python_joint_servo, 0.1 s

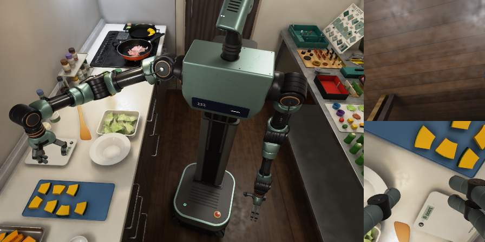R joints 23 65 79 61 -109 39, 449 -605 1081, -1 0 -100, 66 -75 -1, 52, tips 0 -35 146, 12 34 147, -12 34 147. L joints -17 6 43 0 -20 0, 140 316 503, 10 9 -99, -100 4 -9, 126, tips 0 75 145, 12 -74 147, -12 -74 147. Torso joints 796. Base. Camera 813 45 1875, -65 -19 -73, -29 96 1
right.servo_j([0.406, 1.126, 1.384, 1.066, -1.895, 0.678])
right.gripper.move(0.052)
right.move_thumb(0.000, -0.035, 0.146)
right.move_index(0.012, 0.034, 0.147)
right.move_middle(-0.012, 0.034, 0.147)
left.servo_j([-0.299, 0.099, 0.749, -0.006, -0.352, 0.009])
left.gripper.move(0.126)
left.move_thumb(0.000, 0.075, 0.145)
left.move_index(0.012, -0.074, 0.147)
left.move_middle(-0.012, -0.074, 0.147)
torso.move(0.796)
base.move(0.000, 0.000, 0.000)

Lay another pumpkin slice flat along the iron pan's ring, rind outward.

right.servo_j([0.406, 1.127, 1.381, 1.068, -1.891, 0.675])
right.gripper.move(0.053)
left.servo_j([-0.301, 0.098, 0.753, -0.013, -0.354, 0.014])
base.move(0.018, 0.018, 0.044)
